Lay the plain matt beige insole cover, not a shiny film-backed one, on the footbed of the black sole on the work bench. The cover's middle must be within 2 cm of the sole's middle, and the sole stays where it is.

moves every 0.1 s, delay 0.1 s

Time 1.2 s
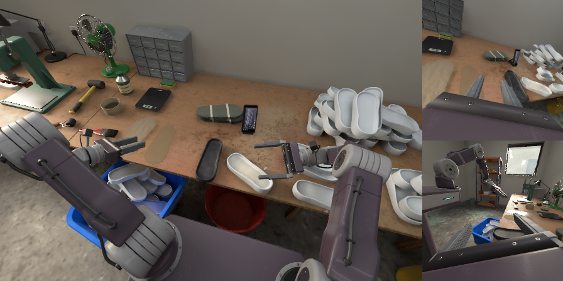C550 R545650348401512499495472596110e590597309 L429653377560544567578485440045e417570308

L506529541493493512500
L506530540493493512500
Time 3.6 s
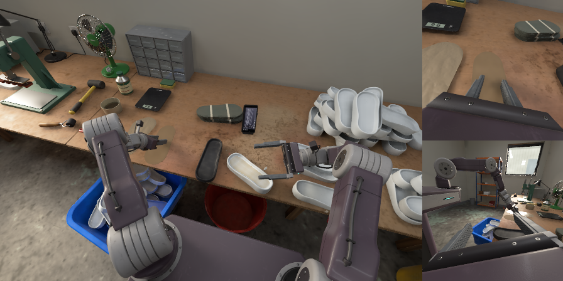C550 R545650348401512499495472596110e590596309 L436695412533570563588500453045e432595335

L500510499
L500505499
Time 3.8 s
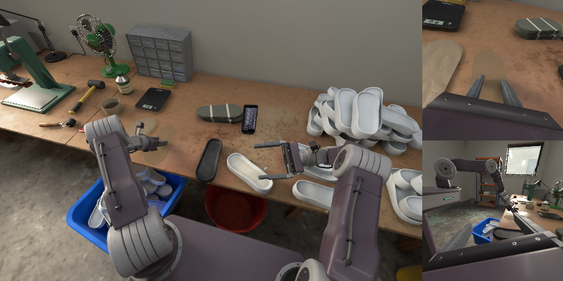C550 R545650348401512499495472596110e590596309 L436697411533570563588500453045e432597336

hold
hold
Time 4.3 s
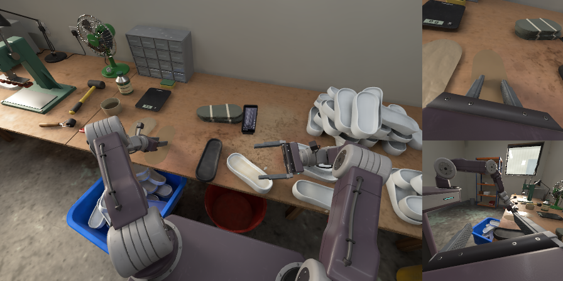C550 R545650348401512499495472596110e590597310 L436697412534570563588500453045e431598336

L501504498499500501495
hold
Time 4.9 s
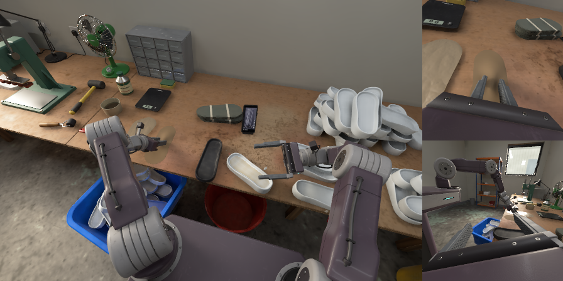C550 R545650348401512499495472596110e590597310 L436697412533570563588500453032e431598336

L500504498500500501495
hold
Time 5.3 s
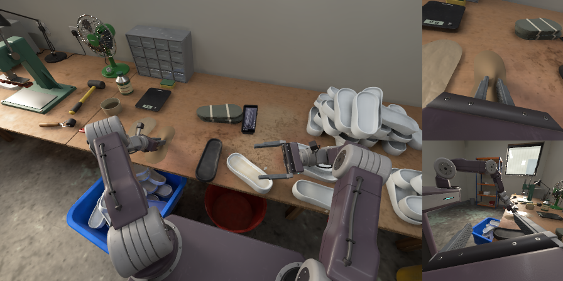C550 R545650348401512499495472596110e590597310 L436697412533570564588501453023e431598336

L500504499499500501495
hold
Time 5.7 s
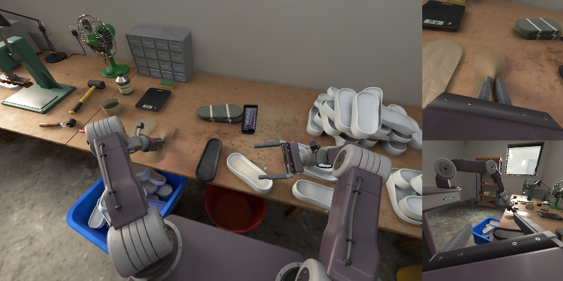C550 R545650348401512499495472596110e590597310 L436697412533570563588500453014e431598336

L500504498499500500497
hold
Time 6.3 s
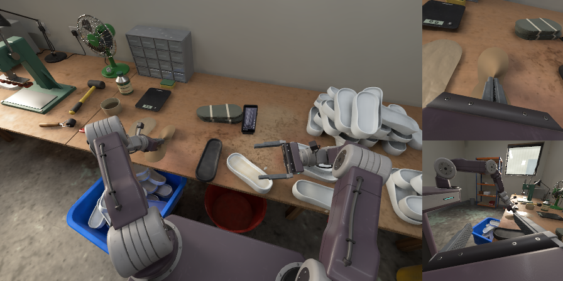C550 R545650348401512499495472596110e590597310 L436697412533570563588500453003e431598336

L501497499
L501489498499499500505
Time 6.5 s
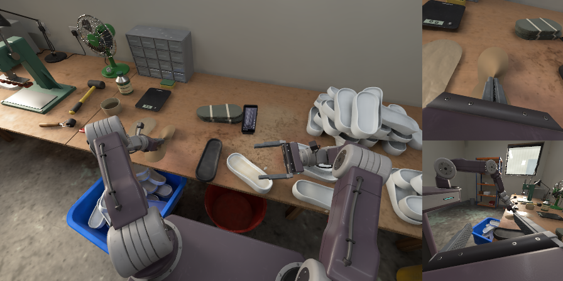C550 R545650348401512499495472596110e590597309 L436697412533570563588500453003e431598336

L502476498500498500500
L503465498500497500500
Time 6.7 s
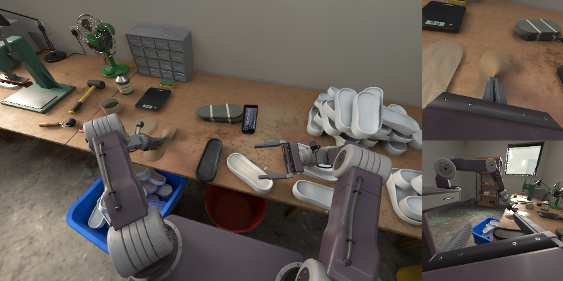C550 R545650348401512499495472596110e590596309 L436694411532571563589500454003e432596335

L506457496500495500500
L509457495500495500500
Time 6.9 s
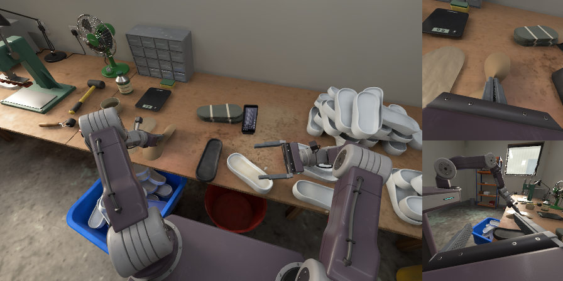C550 R545650348401512499495472596110e590596309 L437686411530570564590500457003e433589334

L508472496500497500500
hold
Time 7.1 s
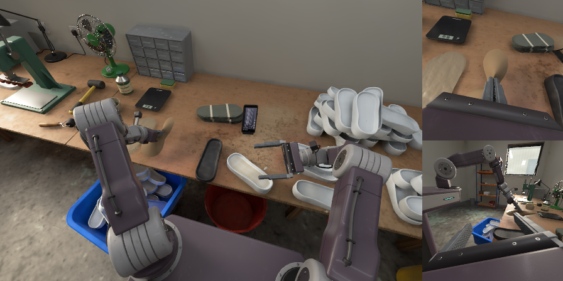C550 R545650348401512499495472596110e590596309 L439678410528570566592501461003e436580332

hold
L500499500
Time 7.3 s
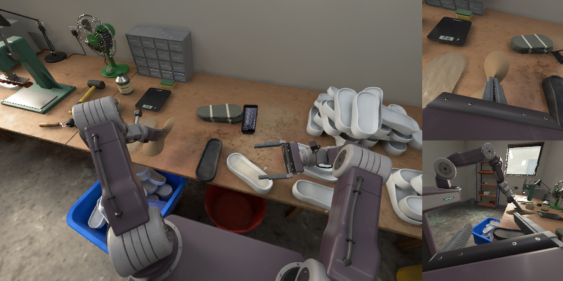C550 R544650348401512499495472596110e590596309 L439677410527571565592500461003e437578331

hold
hold
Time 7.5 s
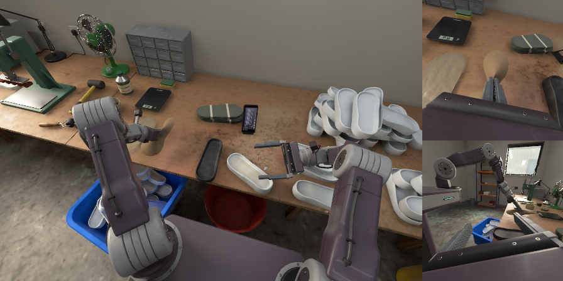C550 R545650348401512499495472596110e590596309 L439677410528570565592500461003e437578331

L500499499
hold
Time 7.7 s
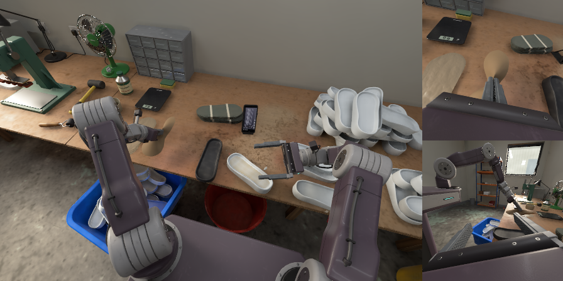C550 R545650348401512499495472596110e590596309 L439677410528570565592500461003e437578331

hold
hold
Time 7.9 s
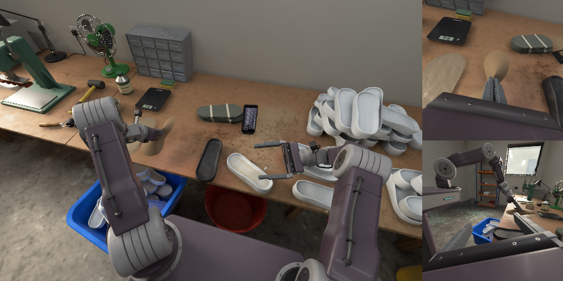C550 R545650348401512499495472596110e590596309 L439677410528570565592500461003e437578331

hold
hold
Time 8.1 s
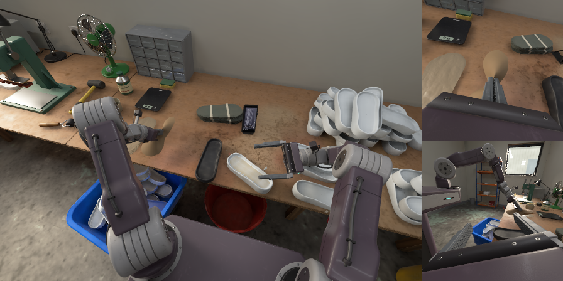C550 R545650348401512499495472596110e590596309 L439677410528570565592500461003e437578331

hold
hold
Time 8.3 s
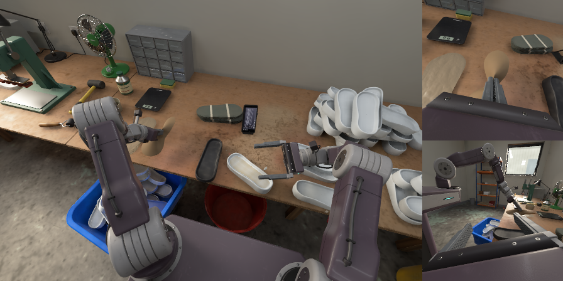C550 R545650348401512499495472596110e590596309 L439677410528570565592500461003e437578331

hold
hold
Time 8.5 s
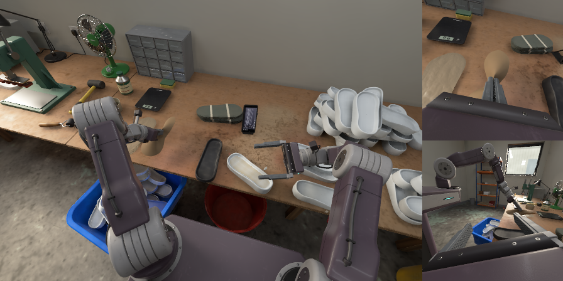C550 R545650348401512499495472596110e590596309 L439677410528570565592500461003e437578331

hold
hold
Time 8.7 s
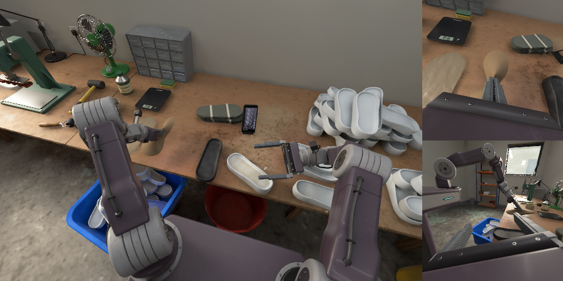C550 R545650348401512499495472596110e590596309 L439677410528570565592500461003e437578331

L511494494499500500500
L524489489499499499500
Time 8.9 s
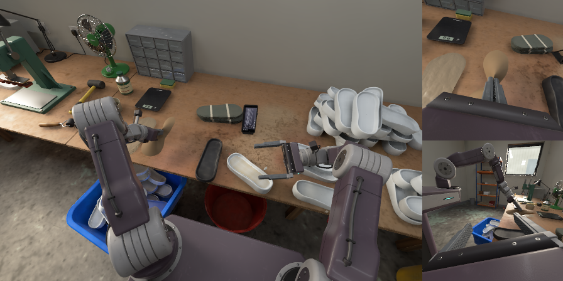C550 R545650348401512499495472596110e590596309 L439677410528571565592500461003e437578331

L537487484498499499500
L544488480496499499500
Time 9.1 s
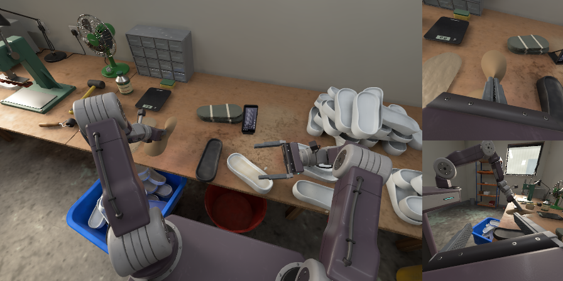C550 R545650348401512499495472596110e590596309 L446674407527571565592499462003e440574330

L547490478495499499500
L548491478495499498500
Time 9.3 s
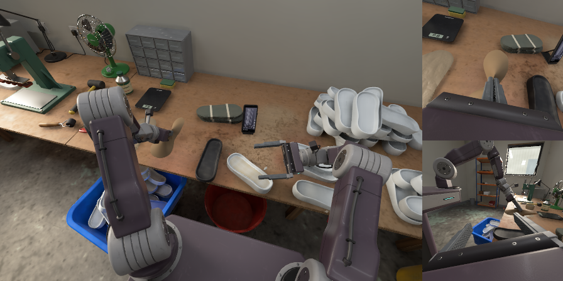C550 R545650348401512499495472596110e590596309 L455672403527573563593498463003e446569329

L549494478495499498500
L549496477495499498500
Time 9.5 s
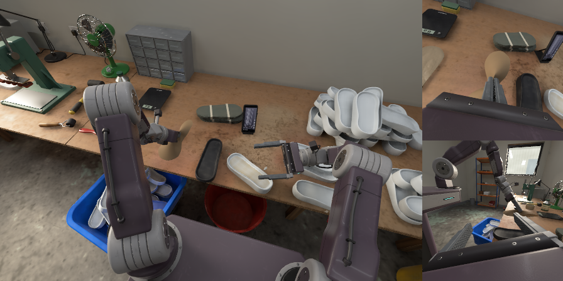C550 R545650348401512499495472596110e590596309 L465670399527575561593495464003e452565327

L549498477495500498500
L549500478495500498500
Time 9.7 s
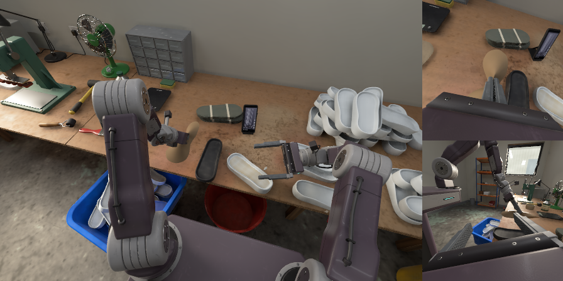C550 R545650348401512499495472596110e590596309 L476670394527577558594493465003e458561325

L549503478496499498500
L546507479
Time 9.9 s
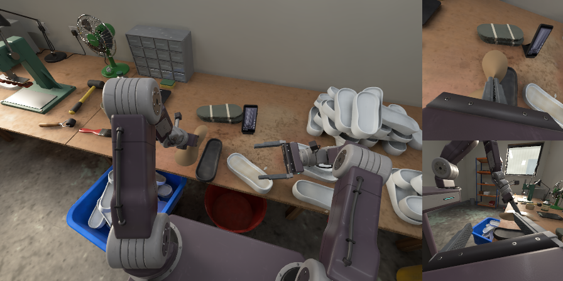C550 R545650348401512499495472596110e590596309 L486670390528578556594491466003e465559324

L537511483499500499500
L526513488
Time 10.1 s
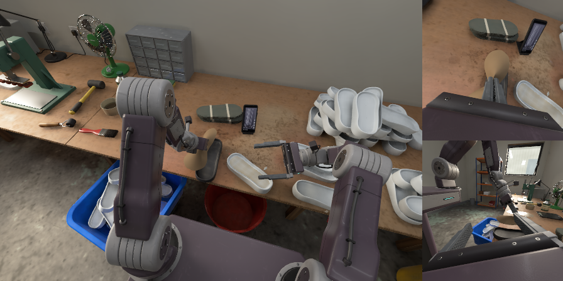C550 R544650348401512499495472596110e590596309 L495672386528579555594490467003e471559323

L514512493
L506510496
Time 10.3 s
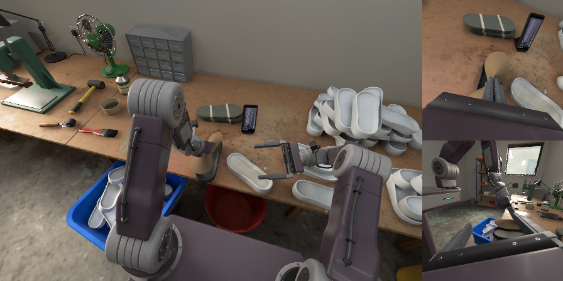C550 R544650348401512499495472596110e590596309 L499674384528579555594490467003e475561324

L501506498
hold
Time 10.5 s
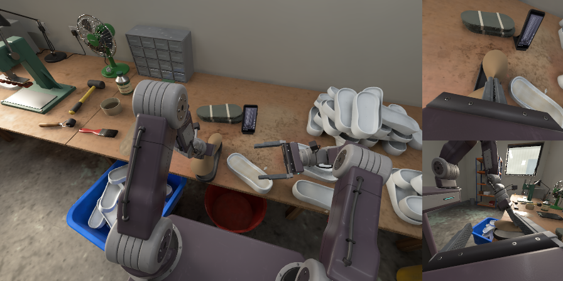C550 R544650348401512499495472596110e590596309 L501677383528579555594490467003e477562325

R500499499
hold
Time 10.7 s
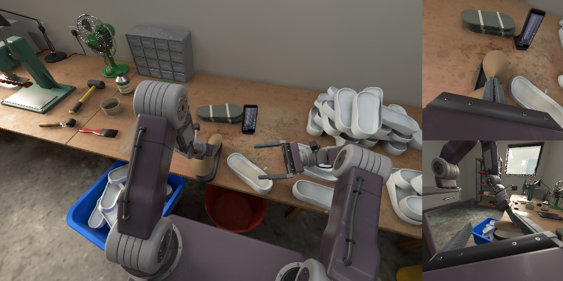C550 R544650348401512499495472596110e590596309 L501677383528579555594490467003e477563326

hold
L500499500500500500540
L500499500500500500540
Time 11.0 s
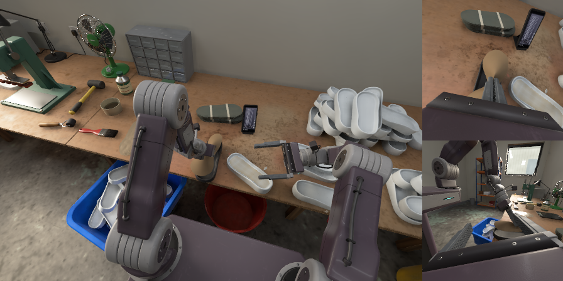C550 R545650348401512499495472596110e590596309 L501677383528579555594490467003e477563326

L500499499500500500540
L499499499500500500540
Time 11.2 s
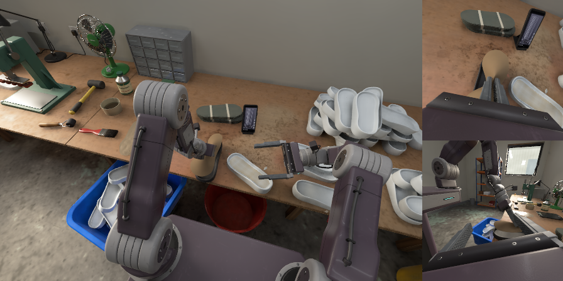C550 R545650348401512499495472596110e590596309 L501677383528579555594490467024e477563326

L499499499500500500536
hold
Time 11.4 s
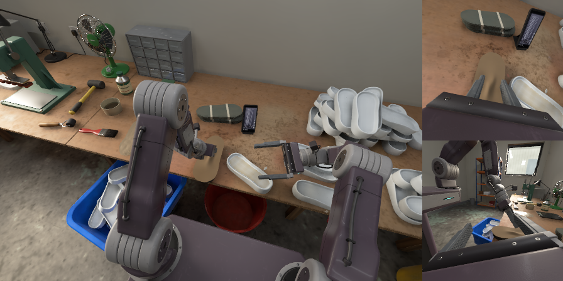C550 R545650348401512499495472596110e590596309 L501677383528579555594490467043e477563326

hold
hold
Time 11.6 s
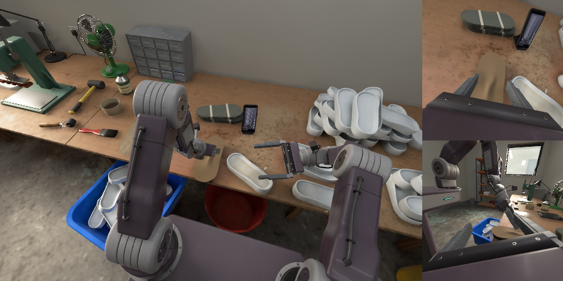C550 R545650348401512499495472596110e590596309 L501677383528579555594490467075e477563326

L500498499
L499491497501501500500
L496483493502502501500
